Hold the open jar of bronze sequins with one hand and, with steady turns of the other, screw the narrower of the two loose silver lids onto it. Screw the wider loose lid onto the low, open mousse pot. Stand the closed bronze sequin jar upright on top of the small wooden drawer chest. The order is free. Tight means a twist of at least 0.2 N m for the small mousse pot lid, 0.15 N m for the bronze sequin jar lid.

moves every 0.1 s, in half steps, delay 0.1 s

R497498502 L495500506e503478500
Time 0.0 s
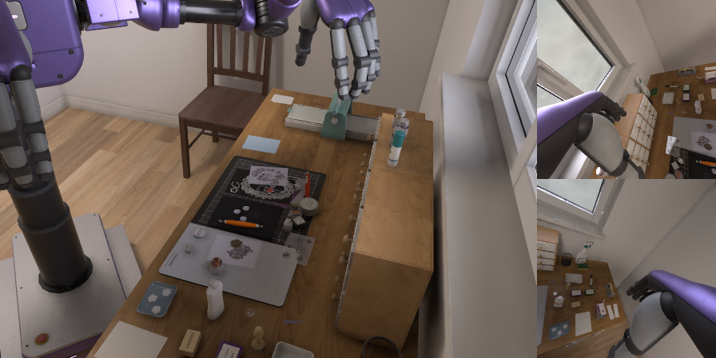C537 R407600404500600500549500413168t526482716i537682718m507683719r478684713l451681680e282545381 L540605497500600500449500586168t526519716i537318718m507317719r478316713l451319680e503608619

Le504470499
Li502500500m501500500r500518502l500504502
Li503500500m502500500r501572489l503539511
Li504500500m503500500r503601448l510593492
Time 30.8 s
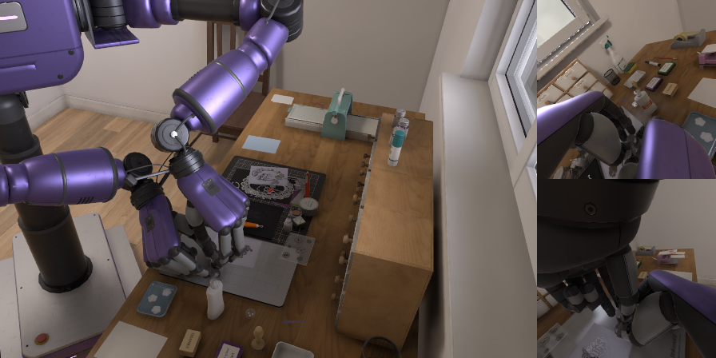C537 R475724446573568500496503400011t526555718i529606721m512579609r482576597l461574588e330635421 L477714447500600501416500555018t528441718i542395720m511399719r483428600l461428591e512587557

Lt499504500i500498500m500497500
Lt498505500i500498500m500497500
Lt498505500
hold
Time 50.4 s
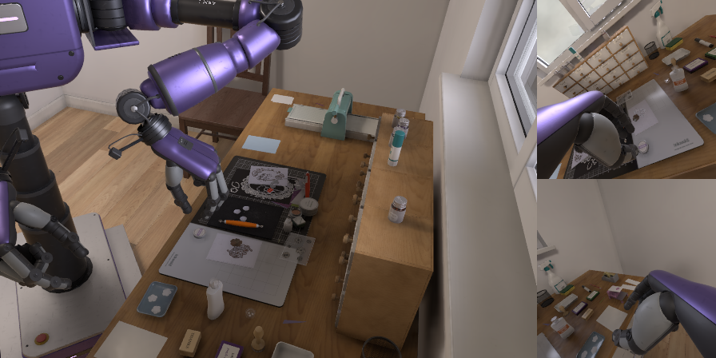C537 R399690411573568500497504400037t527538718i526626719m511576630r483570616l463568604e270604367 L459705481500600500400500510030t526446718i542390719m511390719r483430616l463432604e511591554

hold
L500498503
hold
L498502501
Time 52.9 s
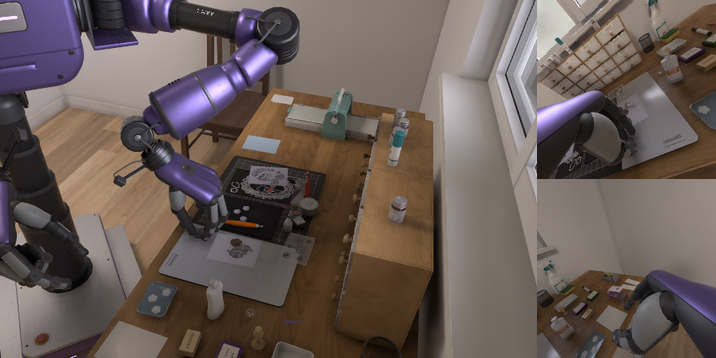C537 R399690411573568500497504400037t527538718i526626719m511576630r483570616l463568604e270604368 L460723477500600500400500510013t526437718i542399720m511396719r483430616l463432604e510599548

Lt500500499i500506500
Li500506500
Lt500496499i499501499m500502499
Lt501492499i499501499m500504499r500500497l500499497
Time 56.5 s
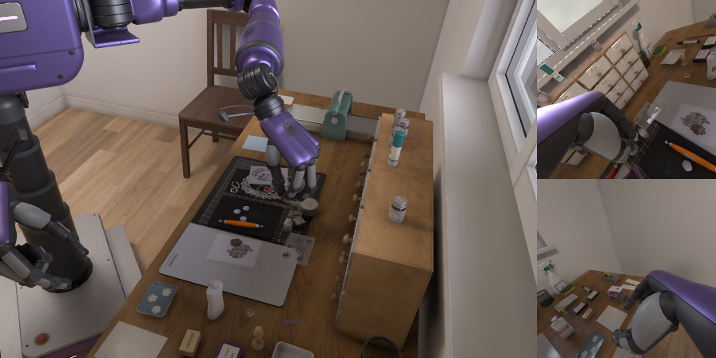C537 R399690411573568500497504400037t527538718i526626719m511576630r483570616l463568604e270604368 L525703501498600501422498562006t527433718i540409717m512392720r482425598l461427589e491598644

L521498509
L506498505
L498498501500498497500
hold
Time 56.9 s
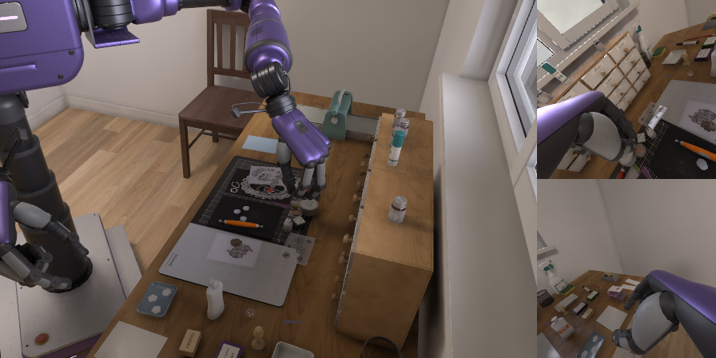C537 R399690411573568500497504400037t527538718i526626719m511576630r483570616l463568604e270604368 L531703503499600500424500565006t527433718i540409717m512392720r482425598l461427589e488598647

hold
L500506503
L500514503
L500524503
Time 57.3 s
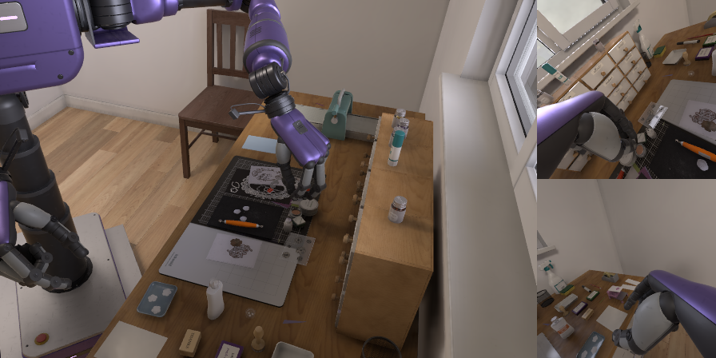C537 R399690411573568500497504400037t527538718i526626719m511576630r483570616l463568604e270604368 L531703503500600500424500565006t527433718i540409717m512392720r482425598l461427589e489598647

L497532502
L497536502
L498536504
L498532504
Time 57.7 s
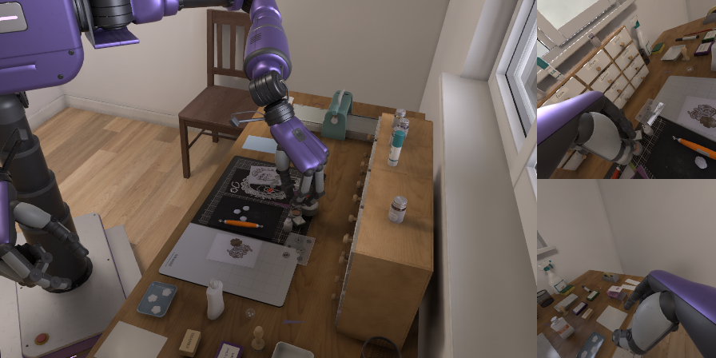C537 R399690411573568500497504400037t527538718i526626719m511576630r483570616l463568604e270604368 L530711503500600501424499565006t527433718i540409717m512392720r482425598l461427589e491597644

L500526503
L500518503
L500514503
L500510503
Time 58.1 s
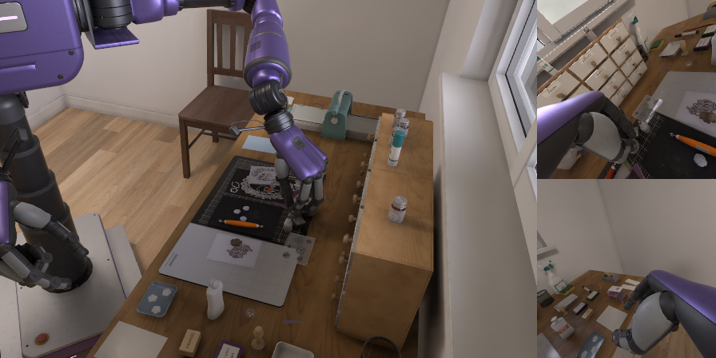C537 R399690411573568500497504400037t527538718i526626719m511576630r483570616l463568604e270604368 L530717503500600500424500565006t527433718i540409717m512392720r482425598l461427589e492597642

L500510503
L498508501
L497506502
hold
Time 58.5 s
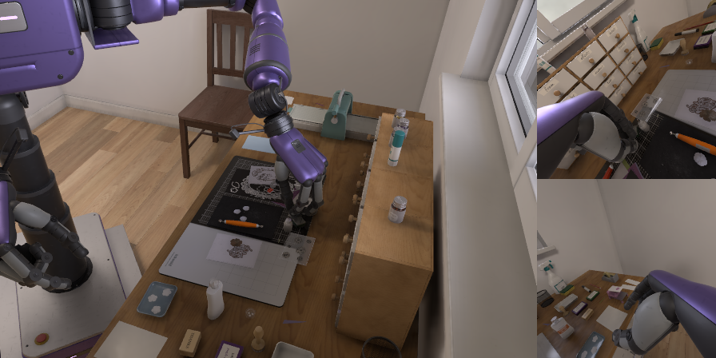C537 R399690411573568500497504400037t527538718i526626719m511576630r483570616l463568604e270604368 L531719503500600500424500565006t526433718i540409717m511393720r482425598l461427589e493597641

hold
L498508504500516500500
L496510505500532500500
L496510508500538503500
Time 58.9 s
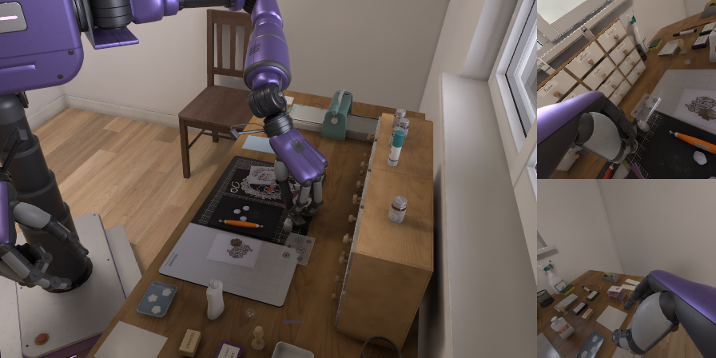C537 R399690411573568500497504400037t527538718i526626719m511576630r483570616l463568604e270604368 L530719503501600500427500569006t526433718i540409717m511393720r482425598l461427589e492596642

L497508510500536503500
L495506511498532501500
L492504510498526501500
L488504511497516502500
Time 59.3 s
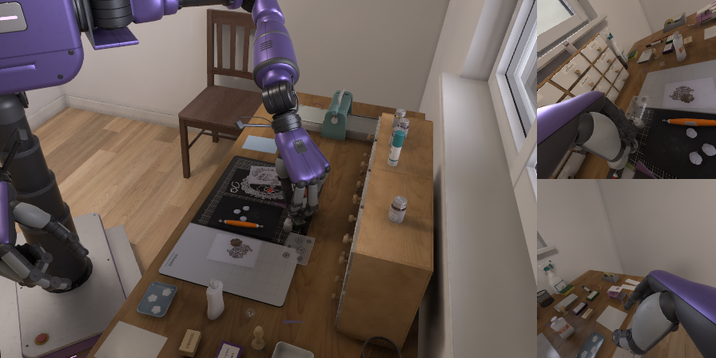C537 R399690411573568500497504400037t527538718i526626719m511576630r483570616l463568604e270604368 L530719504501600501451500587006t526433718i540409717m511392720r482425598l461427589e490595645

L485502510497508502500
L481502511500504503500
L481502511
L484502509
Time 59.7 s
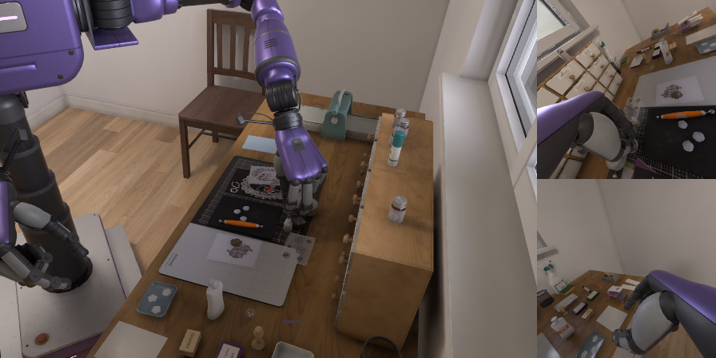C537 R399690411573568500497504400037t527538718i526626719m511576630r483570616l463568604e270604368 L527719505500600500457500590006t526433718i540409717m511392720r482425598l461427589e488595648

L489502505
L495500503t501495498i500496501m499506498r500501503l501501503
L497496502t500503499i501490502m499504499r500502507l501502506
L497490502t500508500i501487502m500502499r501506512l502505510
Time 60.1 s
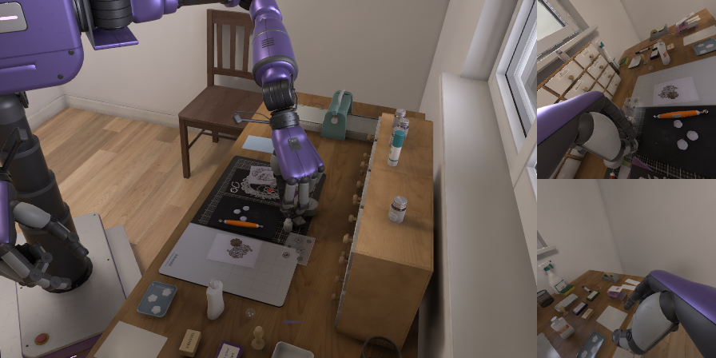C537 R399690411573568500497504400037t527538718i526626719m511576630r483570616l463568604e270604368 L525719506500600500457500590007t526433718i540408718m511392720r482425599l461427590e488595648

L500486503500498500500t500506500i501492501m500503499r500503513l501503511
L511488505500484500500m500502500l501501507
L522494507500468500500r500500504l501500503
L516498506500458500500r500500502l501500502e522510465
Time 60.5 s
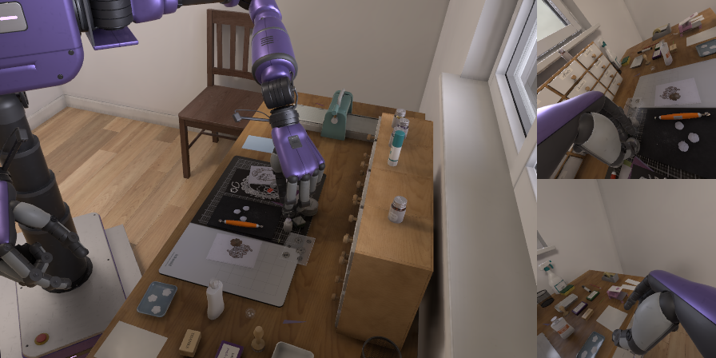C537 R399690411573568500497504400037t527538718i526626719m511576630r483570616l463568604e270604368 L526717506500600500452500588018t526440717i542396720m511396719r483430614l462432602e487595649

L505498504502454499500e528512456
L498498501502452499500
L498498501502448499500t500499500i500501500
L497500502502442499500t500496499i499503499m500502499r500500498l500500498
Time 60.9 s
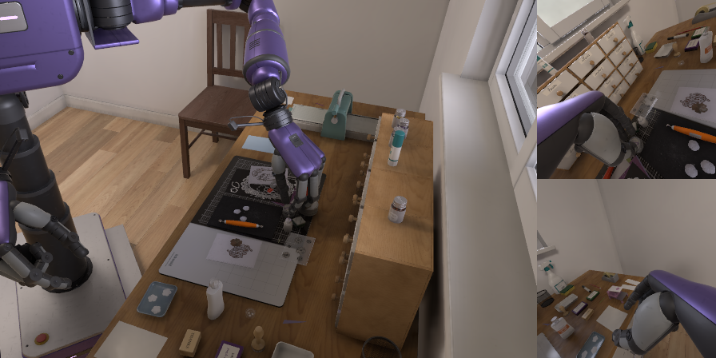C537 R399690411573568500497503400037t527538718i526626719m511576630r483570616l463568604e270604368 L528716507499600499425500566017t526440717i542396720m511397719r483430616l463432604e489597647

L498500501503436498500t500499500i500501500m500501500r500500499l501500500
L498502501506430501500t500497499i500502499m500502499r500500498l501500499
L496502501507424503500t500494498i500503499m500503499r500500495l501499496
L497502500507420503500t500501500i500499500m500499500r500500501l500500501e567484328
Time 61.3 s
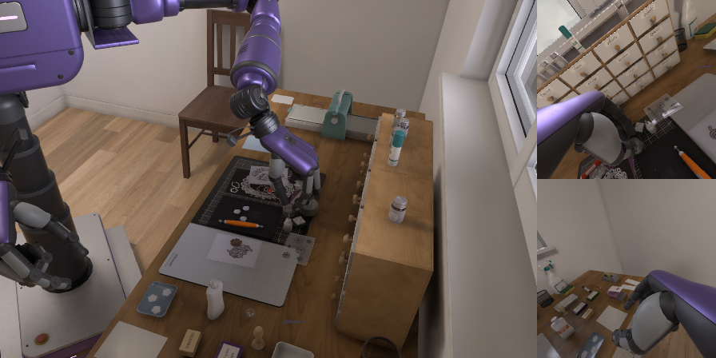C537 R399690411573568500497503400037t527538718i526626719m511576630r483570616l463568604e270604368 L528716507500600497402501521013t527438717i542398719m511398719r483430614l463432603e497596633

L497500500508418501500t500500501i499500500m500500501r500500501l500500501
L498498501508416501500t500497500i499502500m500502500r500499497l500499497
L496500501508418501500t501493498i499504499m500504498r500500495l501499496e536486335
L496500498508446501500t500503501i501498501m500499501r500500503l501500503
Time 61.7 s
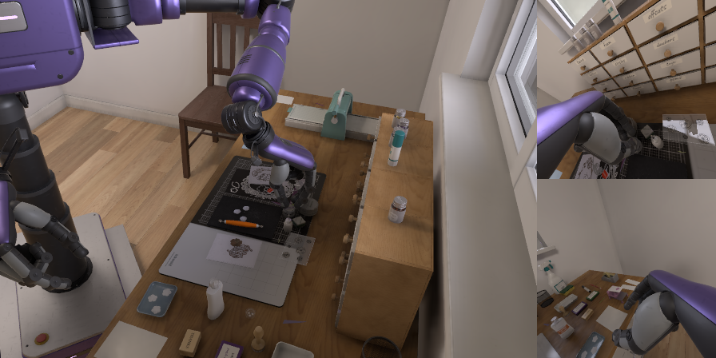C537 R399690411573568500496503400037t527538718i526626719m511576630r483570616l463568604e270604368 L528717507501600496414499450007t527434716i540401719m511400718r483429611l462431600e510593601

L499496498508482501500m500497501r500500504l501502505
Li501497501r500500504l500500503
Ll500500501
hold
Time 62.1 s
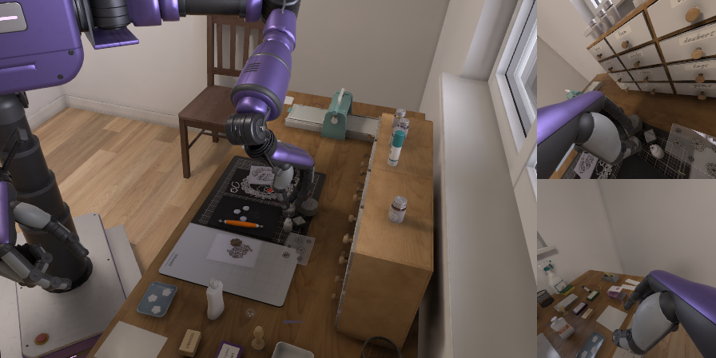C537 R399690411573568500497503400037t527538718i526626719m511576630r483570616l463568604e270604368 L528716507501600500423500436013t526438718i542398719m511398719r483430615l463431604e511592595

L499506506
L497514510
L498524511
L497528507
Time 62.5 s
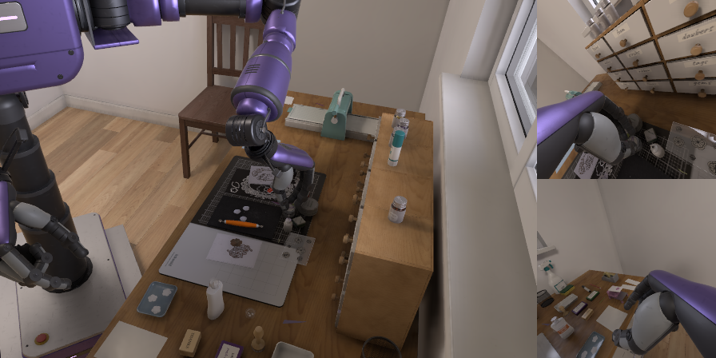C537 R399690411573568500497504400037t527538718i526626719m511576630r483570616l463568604e270604368 L528719508500600500423501437013t526438718i542398719m511399718r483430615l463432604e511593595

L496526505498520501500m500498502
L499526506501546502500
L500526507498570501500m501498503
L497528507498586501500t499501500m501497504
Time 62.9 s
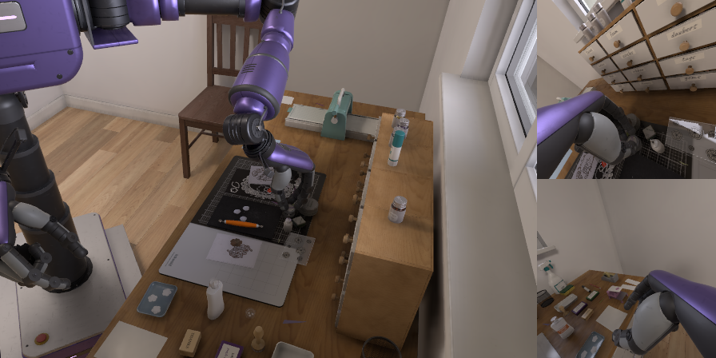C537 R399690411573568500497504400037t527538718i526626719m511576630r483570616l463568604e270604368 L528719508500600501413501451012t527437717i542398719m510400717r483430615l463432604e510593600

L496526508497590500500
L496526508496586501500m501495505
L495526511494580502500
L494526512493572500500t498500501m501493506
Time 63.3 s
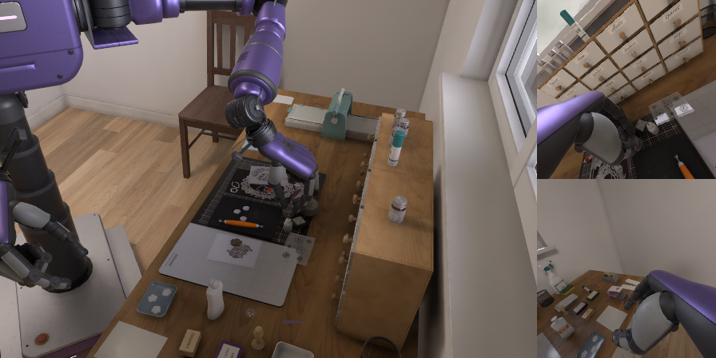C537 R399690411573568500497504400037t527538718i526626719m511576630r483570616l463568604e270604368 L528719507500600503401499516012t527439717i542398719m511401717r483430615l463432604e501595625

L494526512491566501500e466506563
L494528512492558503500m501491506e476508542
L496528512492548503500m501490506
L495528513494544502500t497501500
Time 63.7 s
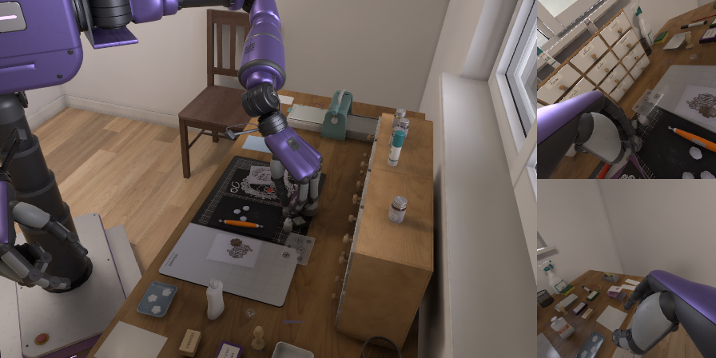C537 R399690411573568500497504400037t527538718i526626719m511576630r483570616l463568604e270604368 L528719507501600503426499568011t527438718i542398719m511402717r483430615l463432604e490597645

L495528513497542502500m500489507
L496528512497536502500m500489507
L498528511498532504500m501488507
L499528513498530504500t498502500m501487507
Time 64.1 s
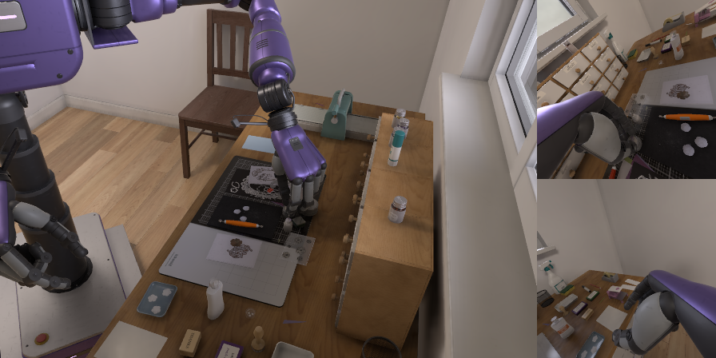C537 R399690411573568500497504400037t527538718i526626719m511576630r483570616l463568604e270604368 L528719507502600501452500588011t526437718i542398719m510401718r483430615l463432604e488595648

L498528511498528504500m501486507
L498528511501528504500
L500528510502530503500m501485508
L500528510502530503500t499503501m501484508
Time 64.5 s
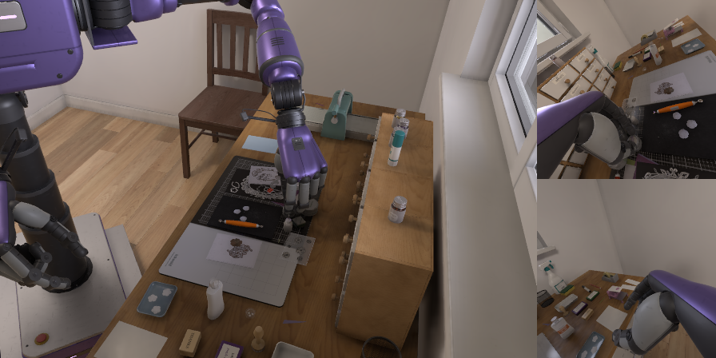C537 R399690411573568500497504400037t527538718i526626719m511576630r483570616l463568604e270604368 L528719507502600500474501597011t525437717i542398719m511401718r483430615l463432604e489593647

L500528510502530503500
L500528510502530503500m501483508
L501524509502526503500m502482508
L502512506
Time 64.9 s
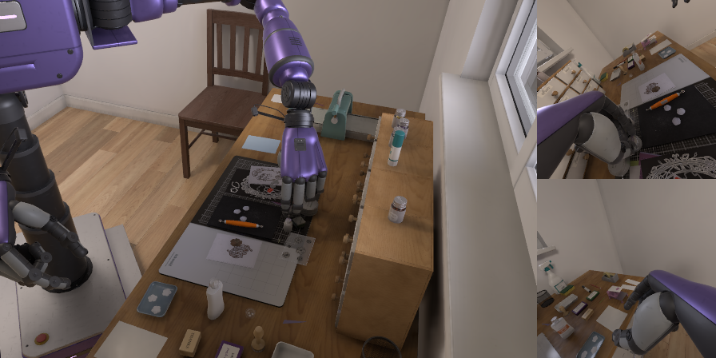C537 R399690411573568500497504400037t527538718i526626719m511576630r483570616l463568604e270604368 L527719507502600499498501600011t526437718i542398719m511401718r483430615l463432604e490593645

L502500503503502505500t500506500i500498500m501480508
L500494503502500503500m501481507
L497492502501496502500m500486505
L497490502501482502500t501499500m499508496
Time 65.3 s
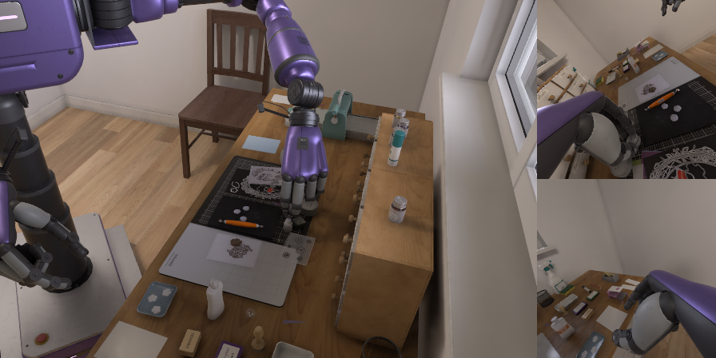C537 R399690411573568500497504400037t527538718i526626719m511576630r483570616l463568604e270604368 L528718508500600500501500600028t525443718i542396719m512381726r483430615l463432604e490593645

L500490503500468500500t501497500m499515494
L500494503500464500500m499513494
L497498502500466500500
L498498501499468498500m500502499
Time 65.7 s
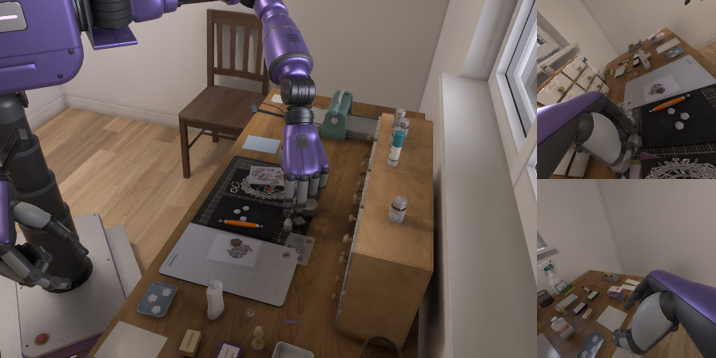C537 R399690411573568500497504400037t527538718i526626719m511576630r483570616l463568604e270604368 L528717508499600501478499597018t526440718i542396719m511395720r483430615l463432604e488592648

Re490502497 L498498501499468498500e511512485
L498498501499468498500i500502500m500502500
L498498501500466497500t500498500i500501500m500501500
L497498502500462497500t500499500i500501500
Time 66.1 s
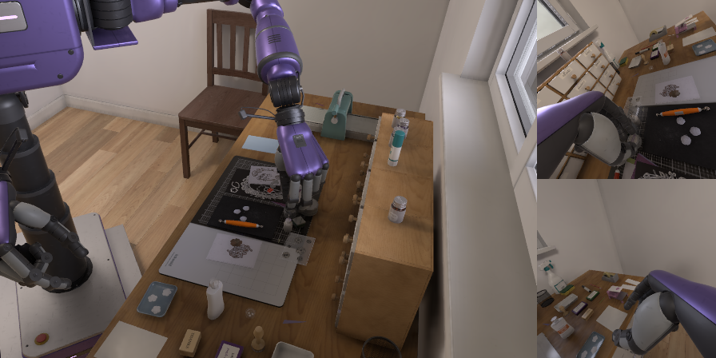C537 R399690411573568500497504400037t527538718i526626719m511576630r483570616l463568604e270604368 L528717508499600500453500588017t526440718i542397719m511397719r483430615l463432604e487593649

L498498501499460498500t500498500i500501500m500501500
L500498503500460500500t500499500
L500500503503458500500
L498500501503450500500
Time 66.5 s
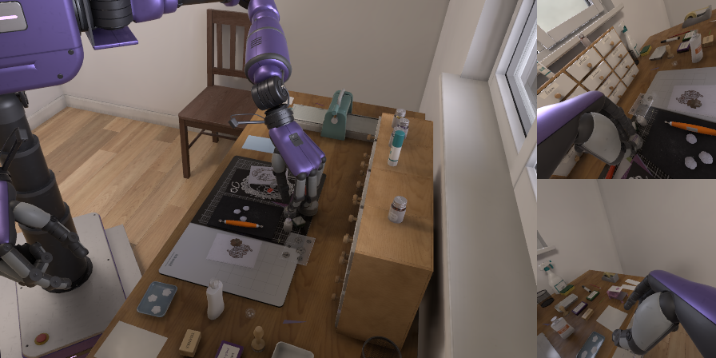C537 R399690411573568500497504400037t527538718i526626719m511576630r483570616l463568604e270604368 L528716508500600499430501572014t526438718i542398719m511398719r483430615l463432604e488594648

L497498500502442499500
L498500501504436499500
L498502501506426501500
L498502501506420501500
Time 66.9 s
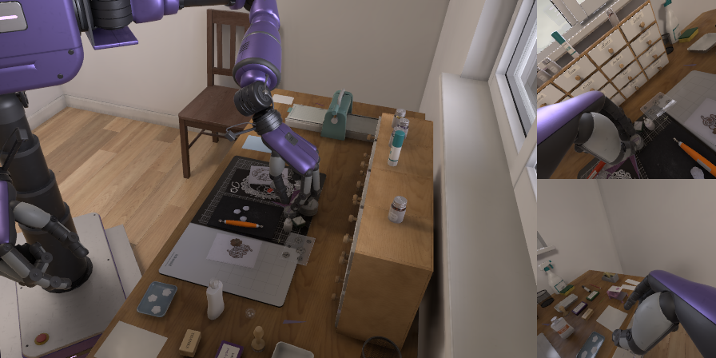C537 R399690411573568500497503400037t527538718i526626719m511576630r483570616l463568604e270604368 L528716508500600497404501527013t526438718i542398719m511398719r483430615l463432604e497595633

L497502502508416501500e567500331
L496500501508412501500
L499496498508412501500
L497500500510424503500
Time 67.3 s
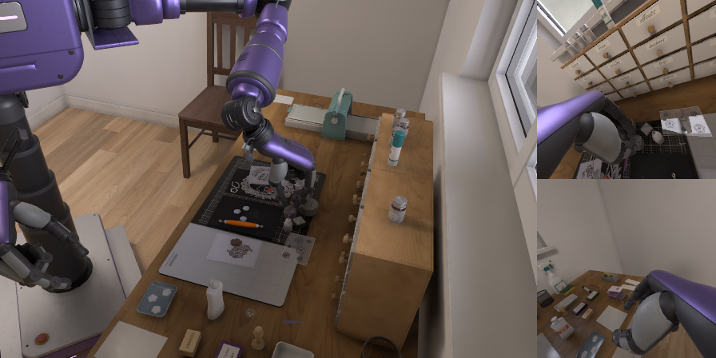C537 R399690411573568500497503400037t527538718i526626719m511576630r483570616l463568604e270604368 L528717508501600496405500468013t526438718i542398719m511398719r483430615l463432604e506595613

L496500501510458503500
hold
hold
hold
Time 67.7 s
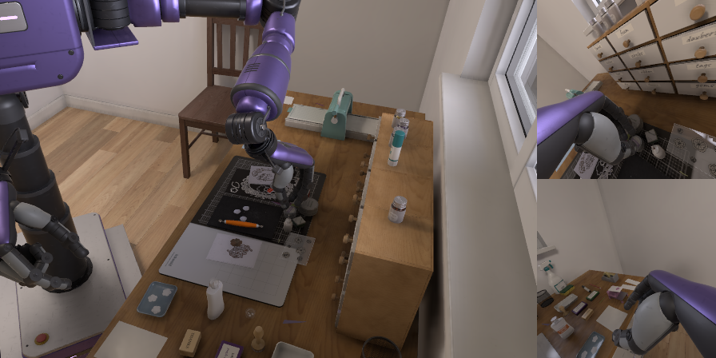C537 R399690411573568500497504400037t527538718i526626719m511576630r483570616l463568604e270604368 L528717508501600499423500436013t526438718i542398719m511398719r483430615l463432604e510596598

L500508497e506498459
L503518493500500500500
L500522497
L498526504500504500500
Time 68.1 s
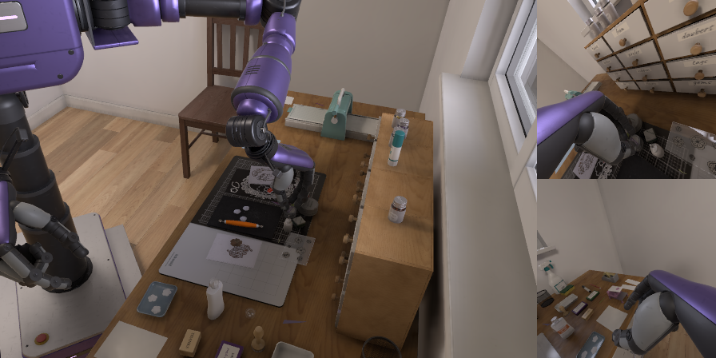C537 R399690411573568500497504400037t527538718i526626719m511576630r483570616l463568604e270604368 L528719507500600500423500436013t526437717i542398719m511398719r483430615l463432604e511595595

L497524507500526500500
L499524508500552500500t500502501m500501500
L499524508500574500500m500502500
L499524508498586501500
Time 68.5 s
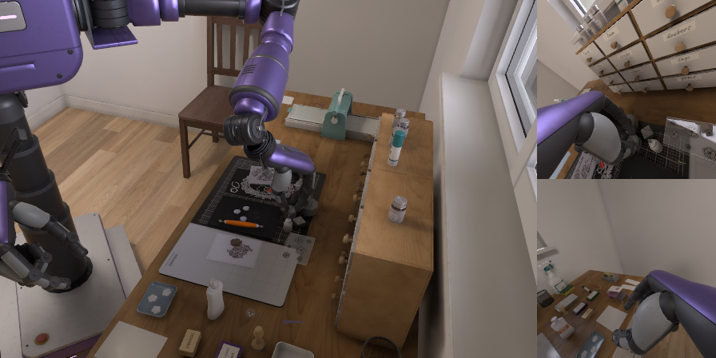C537 R399690411573568500497504400037t527538718i526626719m511576630r483570616l463568604e270604368 L528719507500600501412500453013t526436717i542398720m511397719r483430615l463432604e509595601

L499524508497590500500t500503501
L496524508497590500500
L494524509494582499500t500503501
L495524511493574500500m500502500
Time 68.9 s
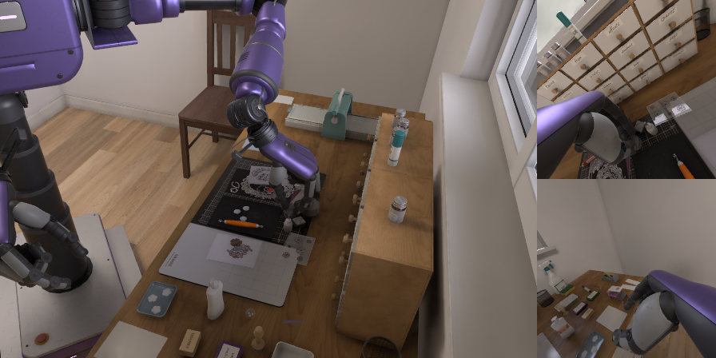C537 R399690411573568500497504400037t527538718i526626719m511576630r483570616l463568604e270604368 L529720506499600503402499520013t526437717i542398719m511397719r483430615l463432604e501595626

L494524512493566500500t500504501e472502551
L494524512493554500500m501502501e482504530
L494524512494546502500m501503501e492502516
L494524512496544501500i500499500e500500500
